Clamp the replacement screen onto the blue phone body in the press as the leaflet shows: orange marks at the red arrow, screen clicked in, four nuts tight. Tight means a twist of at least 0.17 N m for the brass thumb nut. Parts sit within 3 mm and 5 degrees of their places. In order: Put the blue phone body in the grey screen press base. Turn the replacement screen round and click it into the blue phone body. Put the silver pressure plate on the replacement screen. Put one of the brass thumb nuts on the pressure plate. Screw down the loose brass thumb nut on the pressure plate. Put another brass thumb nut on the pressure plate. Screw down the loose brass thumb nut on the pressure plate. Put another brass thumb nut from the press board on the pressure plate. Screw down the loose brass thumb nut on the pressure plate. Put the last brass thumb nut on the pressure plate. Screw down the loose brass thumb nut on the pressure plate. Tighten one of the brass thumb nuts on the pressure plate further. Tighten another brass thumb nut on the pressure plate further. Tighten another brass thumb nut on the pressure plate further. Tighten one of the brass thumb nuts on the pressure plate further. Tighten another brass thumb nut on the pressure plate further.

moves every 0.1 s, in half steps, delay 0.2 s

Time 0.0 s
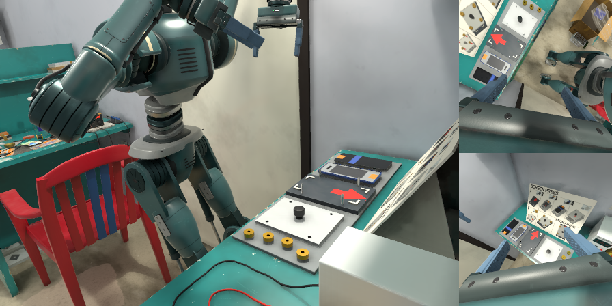C521 R513506418581559502504497400110e429523376 L531518485486596477408495538110e518437563

hold
B500499499
B500495498
B500490496
B500486493
B500482491
B499477489
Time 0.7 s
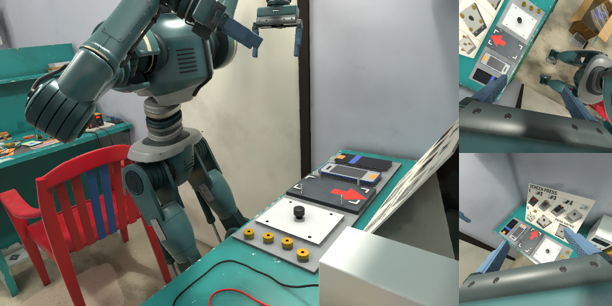C521 R512506416581559501504497400110e427523375 L530518483485596477408495539110e517437561

B499473487
B499470485
B499468484
B499466484
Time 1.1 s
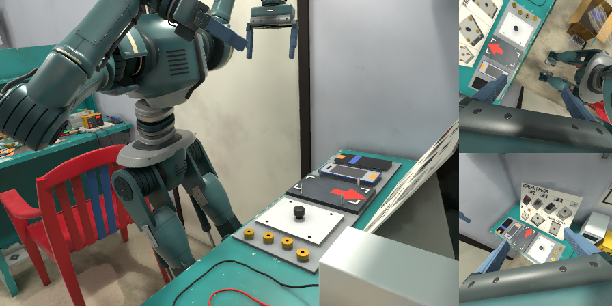C521 R504506406581559498501497400110e418523367 L524518472485596478409495542110e514437550

B499464483
B499462482
B499462481
B499463482
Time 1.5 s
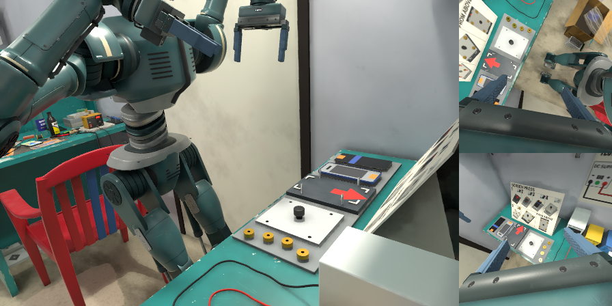C521 R491506390581559495496497400110e404523356 L515518455484596478411495546110e509437535

B499464482
B499465483
B499466484
B499469485
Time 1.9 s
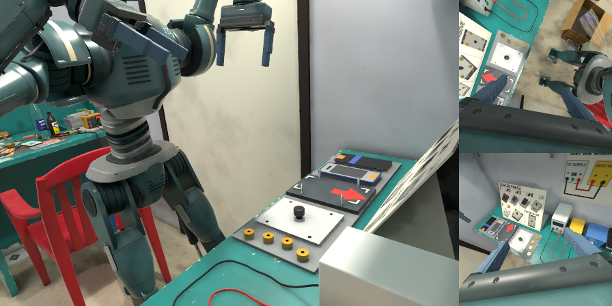C521 R476506374580559490490497401110e387523345 L503518438482596480414495551110e502437517

B499472486
B500476488
B500480490
B500484493
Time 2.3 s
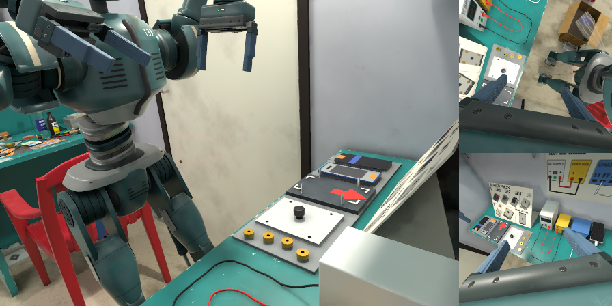C521 R463506361580559486486497401110e373523336 L493518423482596480417495555110e495437503

B500488495
B500493497
hold
hold
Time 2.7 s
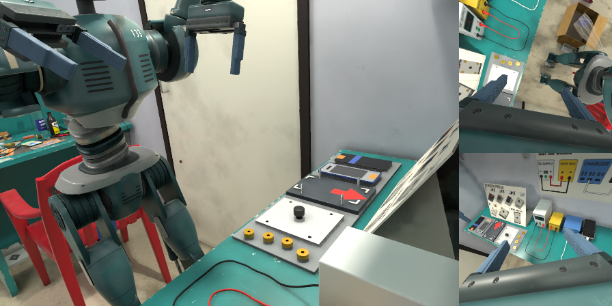C521 R456506354579559485483497401110e365523332 L487518416481596481418495557110e491437495

hold
R500506500 L500506500
R499518499e500518500 L499518499e500518500
R500532500e501534499 L500534500e499536501
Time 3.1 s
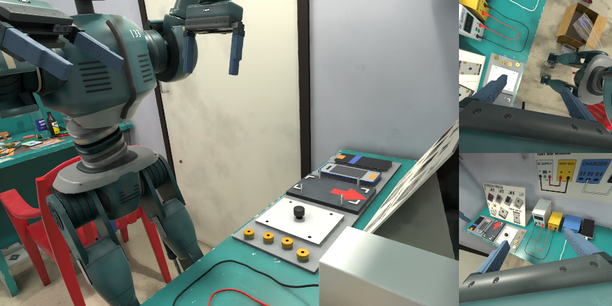C521 R455506354579559484483497402110e364523331 L487518416481596481418495557110e491437495

R500546500e500546500 L500546500e500546500
R500554500e493550504 L500552500e503544497
R500550500e494546503 L500550500e503542497
R500544500e496542501 L500544500e501542499
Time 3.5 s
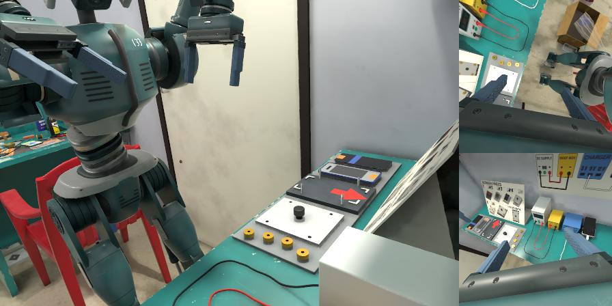C521 R455513354579559484483497402110e364530332 L487525415481596481418495557110e491443495

R500540500e500540500 L500540500e500542500
R500540500e500540500 L500540500e499542501
R500540500e501542499 L500540500e499542501
R500542500e500542500 L500542500e500542500
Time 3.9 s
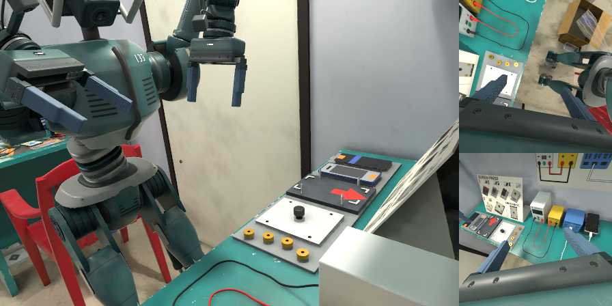C521 R455523354579559484483497402110e363539332 L487535415481596481418495557110e492452494

R500536500e504540499 L500536500e499540501
R500524500e510530496 L500522500e496534504
hold
hold
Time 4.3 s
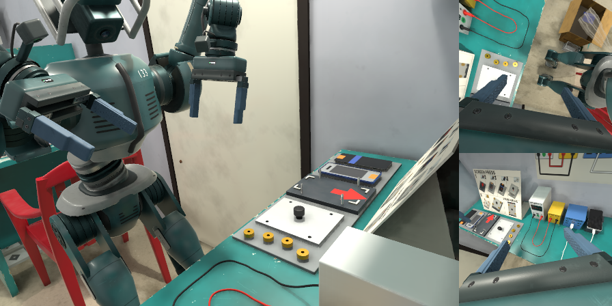C521 R455532354579559484483497402110e363548332 L487544415481596481418495557110e491461494

hold
hold
hold
L512508508497494500478e513508515
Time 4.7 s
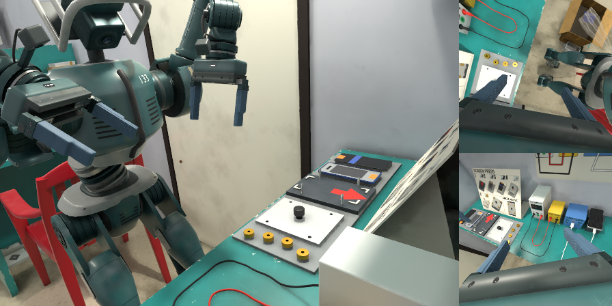C521 R455532354579559484483497402110e364550331 L487544415481596481418495557110e491463495

L529516517494486500500e525516531
L545524526490478498500e540528550
L558530531489472497500e559548568
L570538539486466496500e576576588
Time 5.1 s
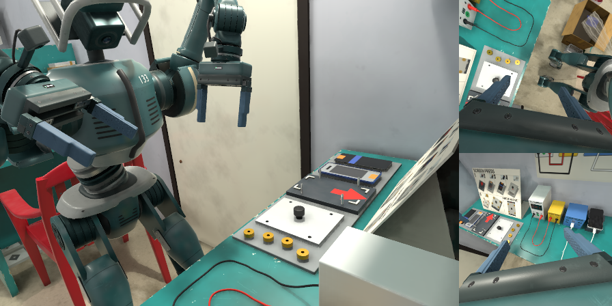C521 R455533354579559484483497401110e364550331 L491547418483596477414497551093e493465498

L578542545483460496500e580600601
L584542548482458495500e569618607
L585542550482458495500e551632602
L588544550483458496500e532642595
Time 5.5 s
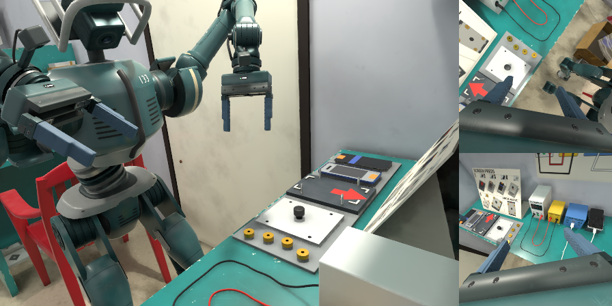C521 R455533354579559484483497401110e364550331 L506555427493592463404503527088e508480516

L588544550485458495500e515650586
L586542551485458495500e496650576
L588542550483456493500e481640566
L589542551483456493500
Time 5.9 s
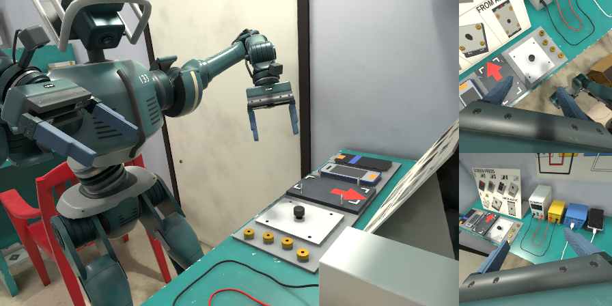C521 R455533354579559484483497401110e364550331 L525564437509587451400507495088e516510537

L591544556483456496500
L589542554483458496500e456564537
L589542554485458495500e459534532
L589544554485458495500e466512525
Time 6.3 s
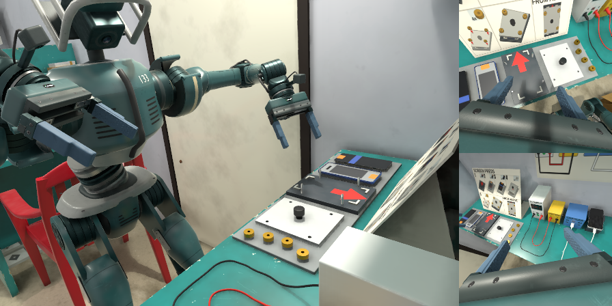C521 R455533354579559484483497401110e364550331 L543574449528579446407507463088e509537549

L589542554483458496500e473500521
L582540553483460496500e482494513
L573538545486466496500e494490505
L555540526492476497500e509482498
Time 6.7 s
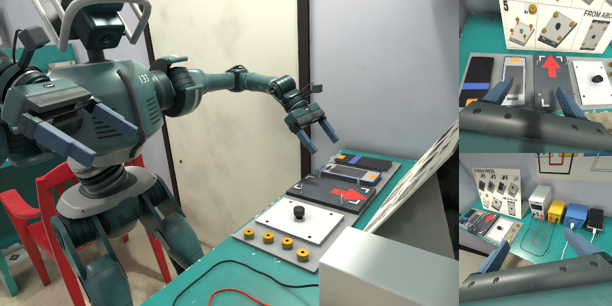C521 R455533354579559484483497402110e364550331 L562583461547572448424503436088e502541555

L539544508496486498500e523482484
L524540494497494500500e525484483
L513530491
L506516495
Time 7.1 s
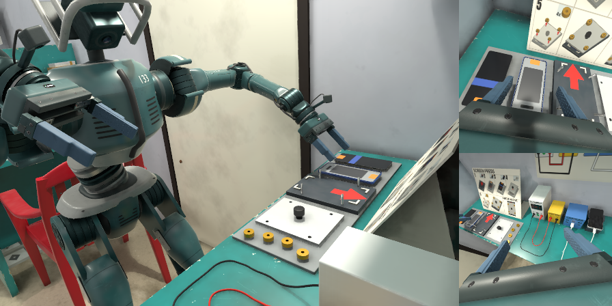C521 R455533354579559484483497402110e364550331 L573592465556568452434500424088e503538554

hold
hold
hold
hold
L507510496
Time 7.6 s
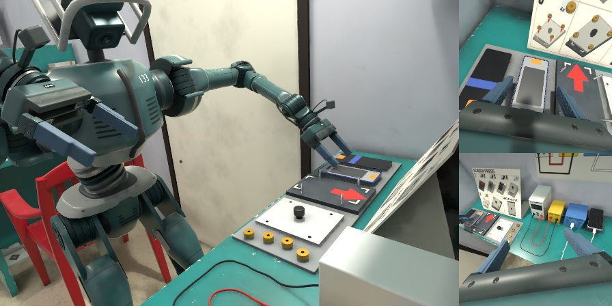C521 R455533354579559484483497402110e364550332 L574595465556568452435500424088e506537552

L515520492
L519528491
L517528492
L513522494
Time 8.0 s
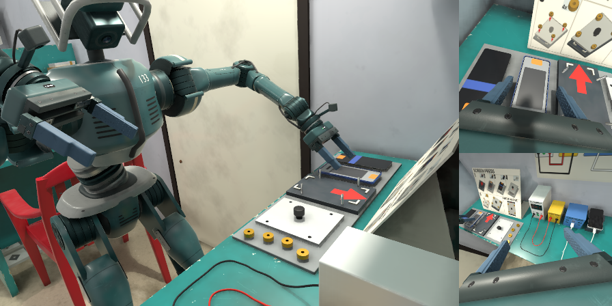C521 R455533354579559484483497402110e364550331 L576598463556568452435500424088e508536550

L509518495
L504516496
L503514497
L501508499
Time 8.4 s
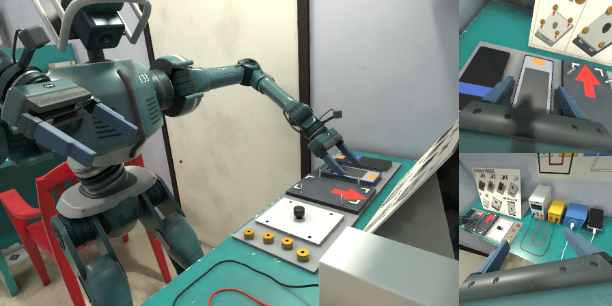C521 R455533354579559484483497402110e364550332 L579602462556568452435500424088e512535547

hold
hold
L500500500500500500481
hold
hold
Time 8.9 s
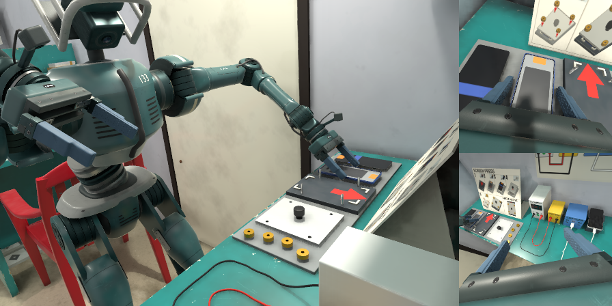C521 R455533354579559484483497402110e364550332 L579604462556568452435500424088e513534546

hold
hold
hold
hold
L500500500500500500490
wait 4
L500484500
L499466499
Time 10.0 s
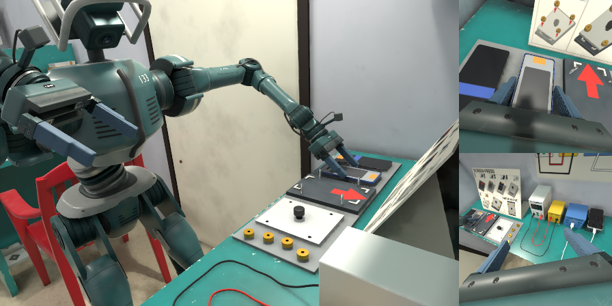C521 R455533354579559484483497402110e364550332 L579604462556568452435500424076e513534546

L495446494
L484442488
L459460467
L438484449
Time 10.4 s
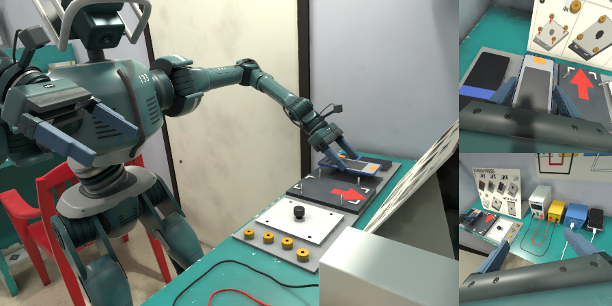C521 R455533354579559484483497402110e364550332 L579596461556568452435500424076e511535548

L427498439
L427500439
L436500447
L448502458
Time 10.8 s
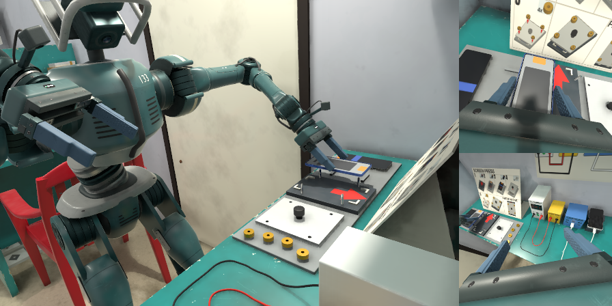C521 R455533354579559484483497402110e364550332 L565592450556568452435500424076e513534546

L463512471
L477520480
L488526489
L493526495
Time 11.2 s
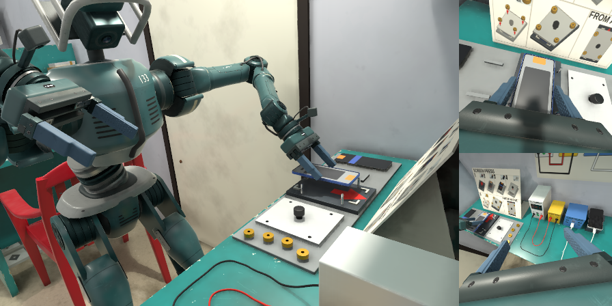C521 R455533354579559484483497402110e364550332 L556594442556568452435500424076e518532540

L496516498
hold
hold
L509502492
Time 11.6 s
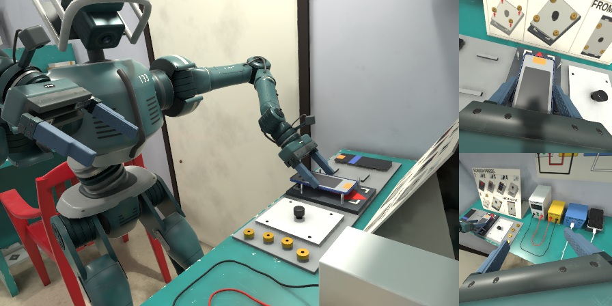C521 R455533354579559484483497402110e364550332 L554598441556568452435500424076e520533537

L518506484
L519508483
L515506487
L509506492
